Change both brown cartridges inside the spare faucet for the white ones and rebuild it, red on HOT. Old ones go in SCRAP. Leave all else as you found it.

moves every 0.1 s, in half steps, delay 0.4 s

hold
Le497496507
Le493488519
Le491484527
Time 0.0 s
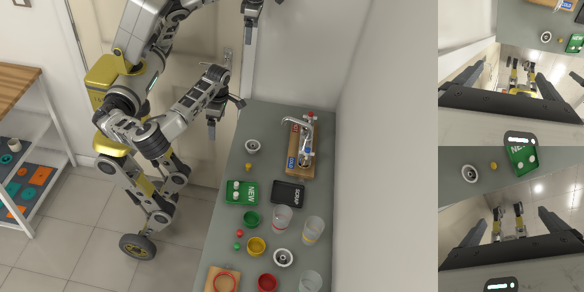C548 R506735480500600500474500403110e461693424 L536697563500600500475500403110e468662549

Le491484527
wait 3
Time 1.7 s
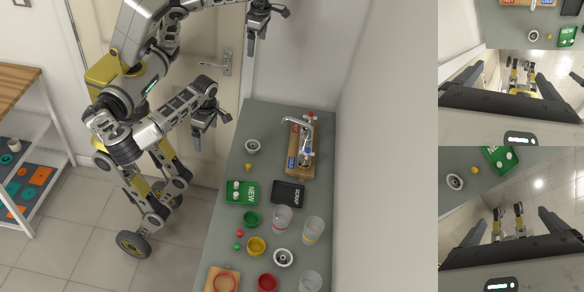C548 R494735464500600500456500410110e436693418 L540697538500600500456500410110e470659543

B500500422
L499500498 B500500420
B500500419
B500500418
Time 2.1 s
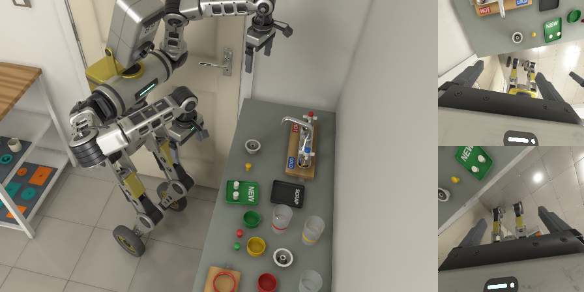C548 R475735448500600500435500424110e411693416 L538697509500600500436500423110e472659531

B500500418
B500500419
B500500421
B500500423
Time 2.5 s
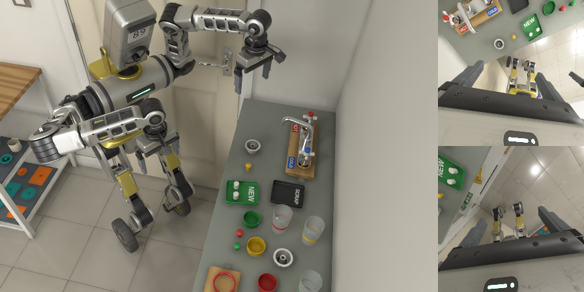C548 R456735438500600500420500439110e383693422 L530697484500600500421500439110e470659518

B500500426
B500500429
B500500433
B500500439
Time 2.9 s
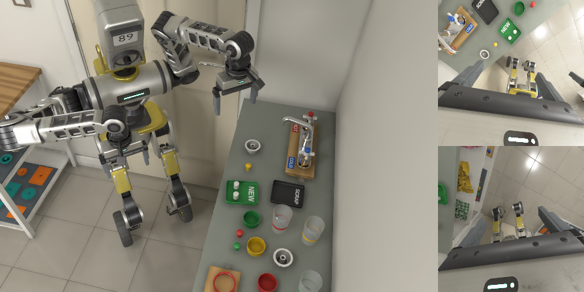C548 R428735431500600500407500464110e357693434 L513697455500600500407500463110e465659506

L501500502 B500500444
B500500450
B500500456
B500500463
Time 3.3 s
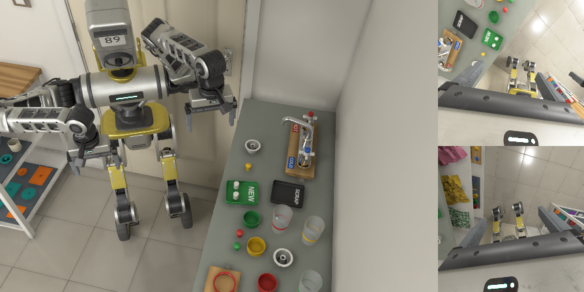C548 R410735431500600500402500481110e338693449 L497697439500600500402500481110e459659497

B500500471
L503500501 B500500478
B500500485
R502500499 L503500501
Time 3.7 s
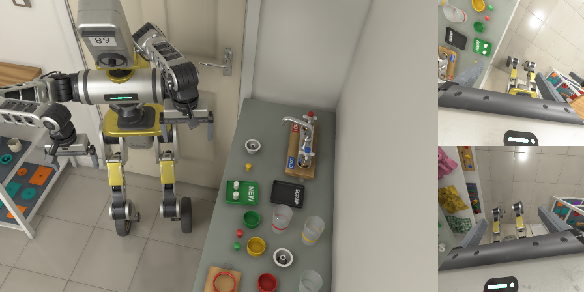C548 R395735433500600500400500496110e328693461 L482697429500600500400500496110e453659492

hold
hold
hold
hold
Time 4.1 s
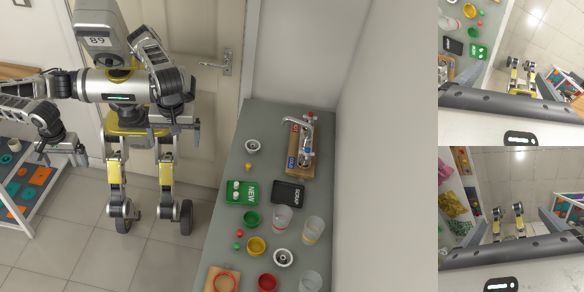C548 R389735435500600500400500502110e324693465 L476697425500600500400500502110e451659490

L522510512500522500460e496500505
L547522525500546500460e493500507
L566532536500566500461e495498508
L579540542500582500500e504494510
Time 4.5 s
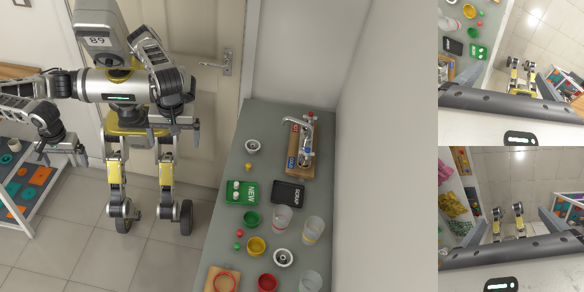C548 R389735435500600500400500502110e325693465 L477697425500600500400500502110e452659490

L587544547500590500500e509496504
L588542548500590500500e511498495
L588542548501590497500e515500490
L588542548501592497500e527496490
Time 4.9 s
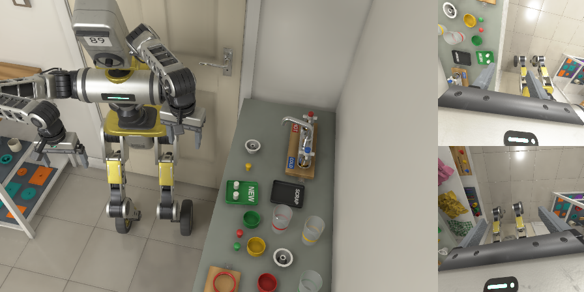C548 R389735435500600500400500502110e325692465 L488702431500600500408500540066e451658492

L588544548502592499500e536496489
L590544547500590500500e540498481
L588542545500590500500e542502476
L587542547499592498500e546504475
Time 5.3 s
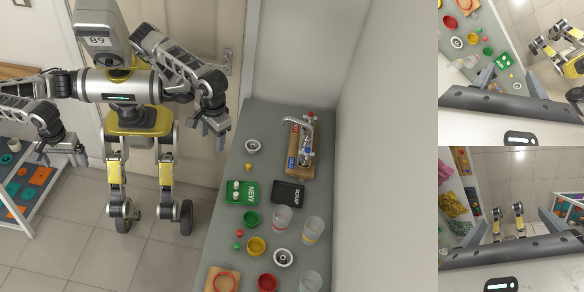C548 R389735435500600500400500502110e325693465 L507712442500600500454500589066e456658491

L587542547499592498500e553506475
L588542548501592497500e565504482
L588544548502592499500e573504491
L588542548500590500500e580506499
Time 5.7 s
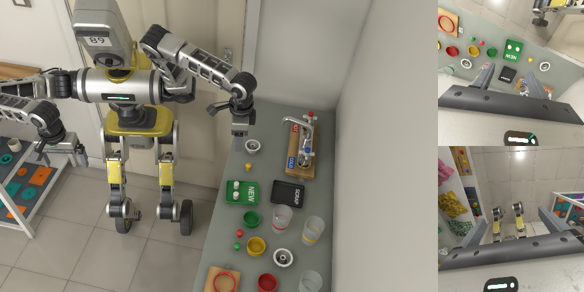C548 R389735435500600500400500502110e325693465 L527721452499600500520500598066e466658486

L588542545499590498500e580510503
L587542547499592498500e581514505
L588542548502592499500e584520508
L588542548501590497500e584524513
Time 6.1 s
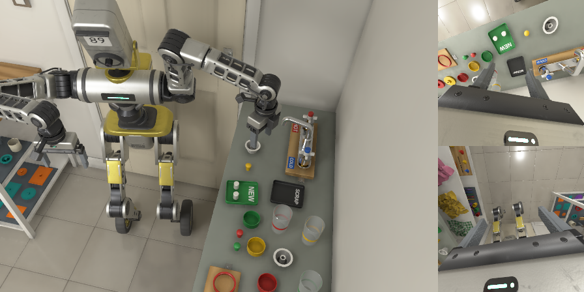C548 R389735435500600500400500502110e325693465 L546731463499600500578500562066e482659484

L587544547499590498500e583530515
L587542547500590500500e585536517
L586544545500590500500e583540523
L579546542500584500500e576544525
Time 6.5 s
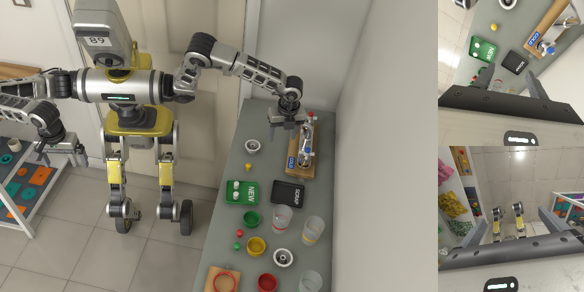C548 R389735435500600500400500502110e325693465 L566740473500600500600500499066e501663486

L558542532499566498500e557536525
L535532521499546498500e536524522
L515516509501526497500e516510514
hold
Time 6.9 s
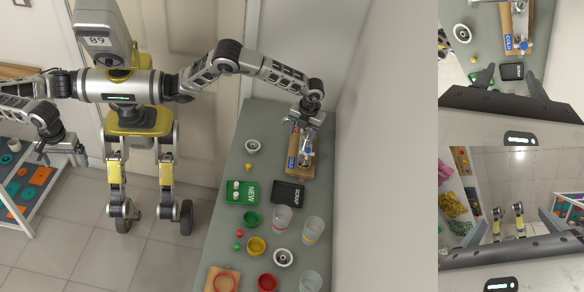C548 R389735435500600500400500502110e325692465 L585750483499600500577501436066e520672491

L499500498
hold
hold
L499524498
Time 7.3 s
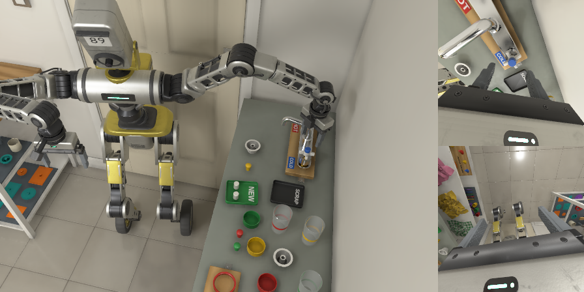C548 R389735435500600500400500502110e325693465 L592756487500600500555500416066e524675494

L500548496
L501568494
L500576496
L499576498
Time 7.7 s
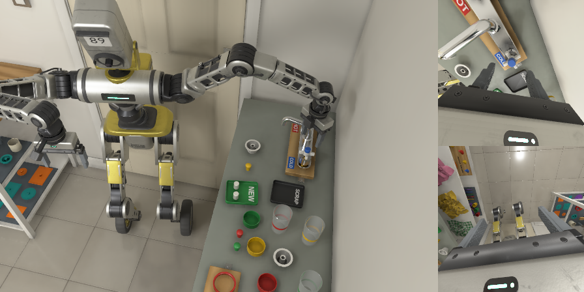C548 R389735435500600500400500502110e325693465 L592756487501600500555500417066e525676494

L500566500
L500552500
L500538500
L500520500
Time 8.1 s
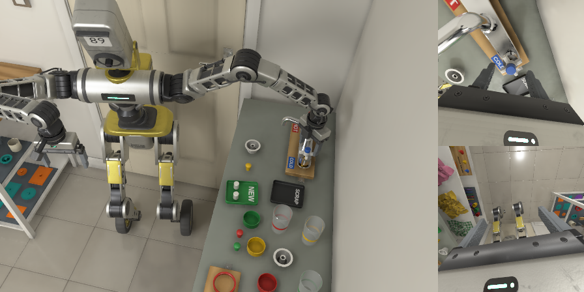C548 R389735435500600500400500502110e325693465 L591772486500600500555500417066e529682492

hold
L500500500
hold
L500500500500502500460
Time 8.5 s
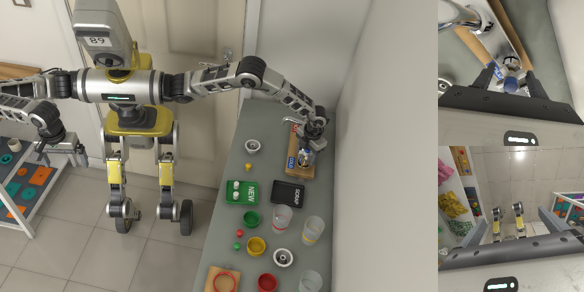C548 R389735435500600500400500502110e325693465 L591782486500600500555500417066e532686492

L500500500501500502460
L500500500501500502460
L502500499500500500460
hold
hold
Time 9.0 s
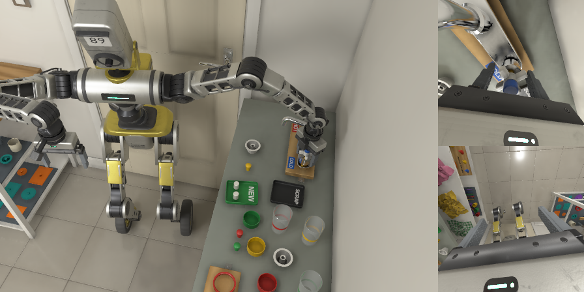C548 R389735435500600500400500502110e325693465 L591782486500600500555500416051e532686492

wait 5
L500500500500456500500
L500500500500410500500
L502500499500394500500
L502500499500392500500
L502500499500392500500
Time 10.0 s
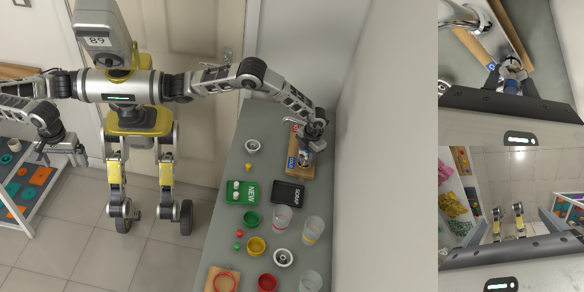C548 R389735435500600500400500502110e325693465 L591782486500600500565500424041e532687491

L502500499500394500500
L502500499502394499500
L502500499502392499500
L502500499500392500500
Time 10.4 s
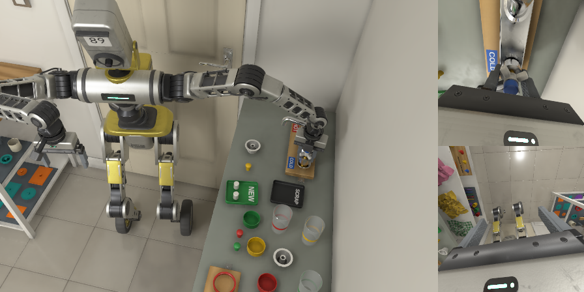C548 R389735435500600500400500502110e325693465 L591782486500600500599500486041e530690484

L502500499500394500500
L502500499502394499500
L502500499502392499500
L502500499500392500500
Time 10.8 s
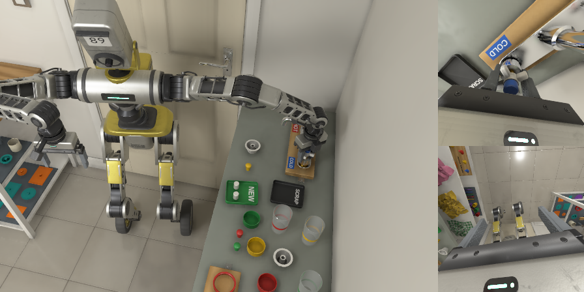C548 R389735435500600500400500502110e325693465 L591782486500600500572500570041e528694477

L503500501500394500500
L503502501500394500500
L502502499500392500500
L502502499500392500500
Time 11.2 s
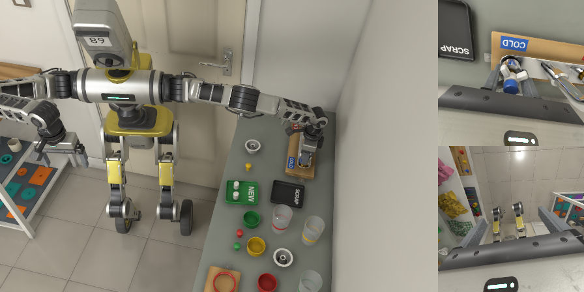C548 R389735435500600500400500502110e325693465 L591782486500600500509500600041e527699472

L502502499500394500500
L503502501500394500500
L503502501500392500500
L501502502500392500500
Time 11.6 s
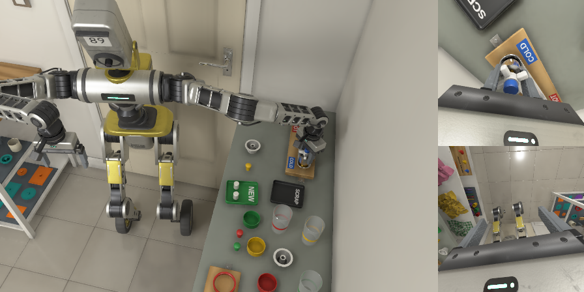C548 R389735435500600500400500502110e325693465 L591782486500600500434500575041e526704468

L500502500501392502500
L500502500501392502500e500512496
L500502500500400500500
L500502500500438500500
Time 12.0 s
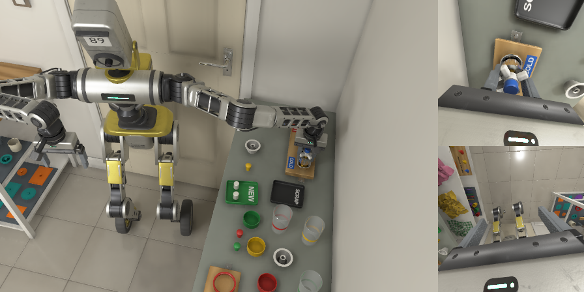C548 R389735435500600500400500502110e325693465 L591782486500600500400500493041e525708466

L500502500500478500500
hold
hold
L500502500500500500525
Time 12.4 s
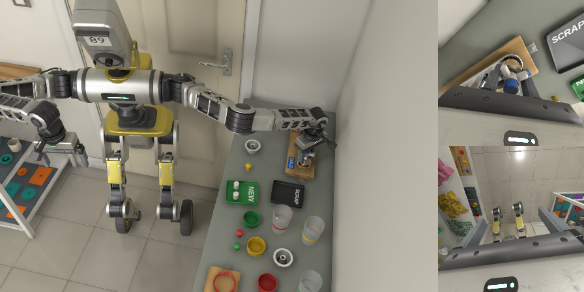C548 R389735435500600500400500502110e325692465 L591782486500600500424500435041e524710465

hold
hold
hold
L501500502500508500500
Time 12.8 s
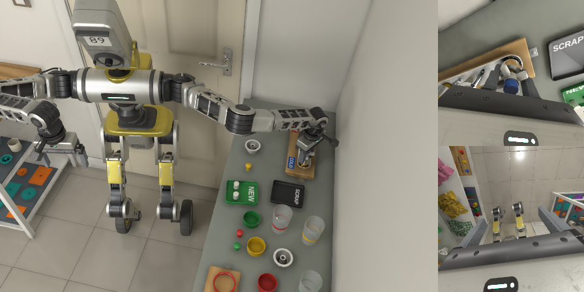C548 R389735435500600500400500502110e325692465 L591782486500600500427500431041e524711465

L501500502500546500500
L500500500500584500500
L500500500500602500500
L500500500500606500500
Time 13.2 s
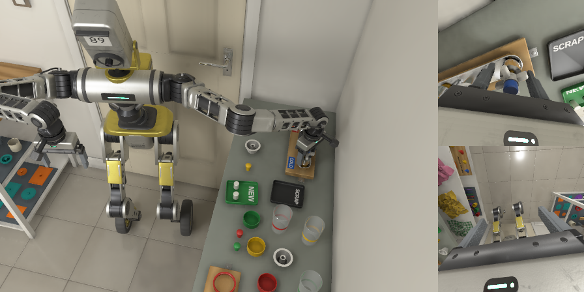C548 R389735435500600500400500502110e325692465 L591782486500600500427500432066e524711465

L500500500500606500500
L500500500500604500500
L500500500500604500500
L500500500500606500500e505476516
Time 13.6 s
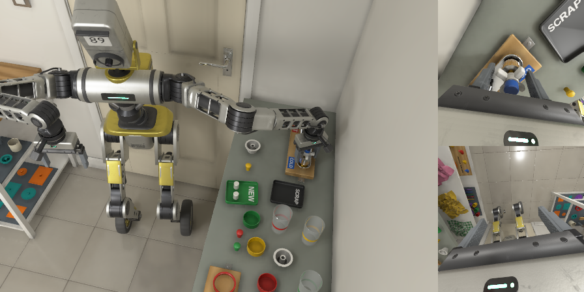C548 R389735435500600500400500502110e325692465 L591782486500600500401500488066e525708466

L500500500500606500500
L500500500500606500500
L500500500502606499500
L500500500500606500500
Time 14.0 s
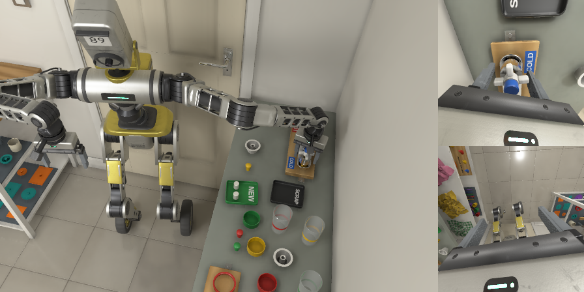C548 R389735435500600500400500502110e325693465 L592782486500600500422500563066e526703469

L500500500500604500500
L500500500500604500500
L500500500500606500500
L500500500500606500500
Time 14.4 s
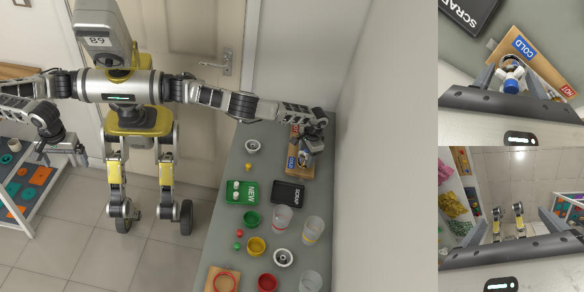C548 R389735435500600500400500502110e325693465 L591783486500600500502500600066e527699472

L500500500500606500500
L500498500500604500500
L500500500500604500500
L500500500500606500500
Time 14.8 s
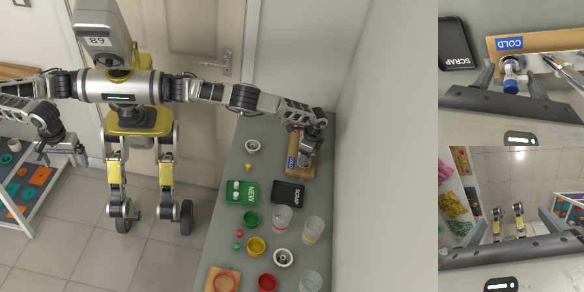C548 R389735435500600500400500502110e325693465 L591783486500600500566500575066e528695476

L500500500500606500500
L500500500500604500500e511480540
L500500500500604500500
L500500500501598502500
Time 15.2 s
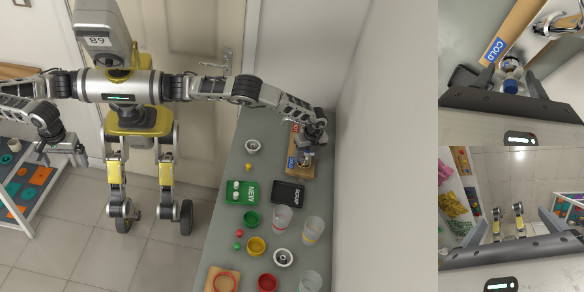C548 R389735435500600500400500502110e325693465 L591783486500600500600500505066e530690482

L500500500501562502500
hold
hold
hold
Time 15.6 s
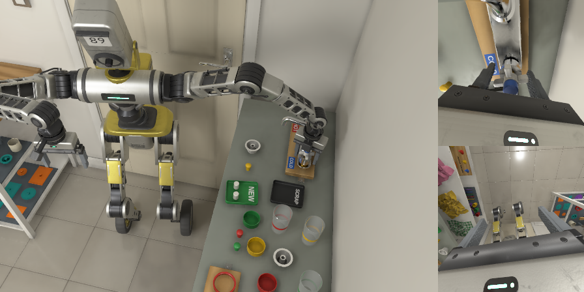C548 R389735435500600500400500502110e325693465 L592782486500600500574500432066e532687490

L500500500500500500460
L500500500500500500460
L500500500500500500460
L500500500499500498490
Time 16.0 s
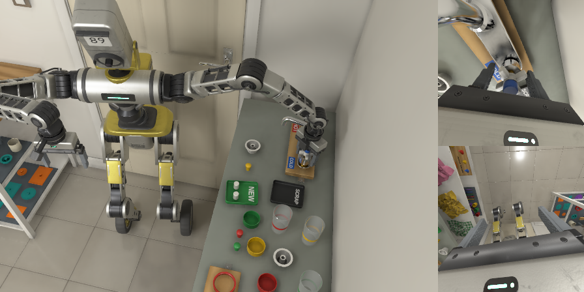C548 R389735435500600500400500502110e325693465 L592782486500600500560500420066e532687491

L500500500499476498490
L500500500500432500490
L500500500500404500500
L502500499500396500500
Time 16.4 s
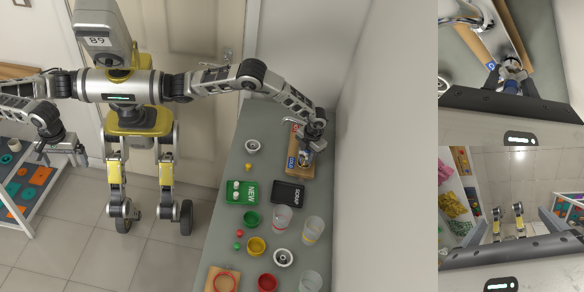C548 R389735435500600500400500502110e325693465 L591782486500600500560500420041e532687491

L502500499500394500500
L502500499500394500500
L502500499500394500500
L502500499500396500500
